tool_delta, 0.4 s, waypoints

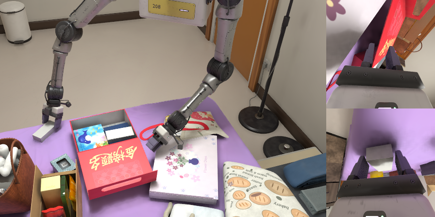R -559 1209 1318, -18 91 -38, 90 0 -44, 68. L -22 1144 1097, -68 53 -51, -34 -84 -43, 31. Base. Camera 1243, 2 64 77, 100 -3 0

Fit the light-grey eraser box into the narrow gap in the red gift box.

R501500501500500500481 L500500500 B500500500
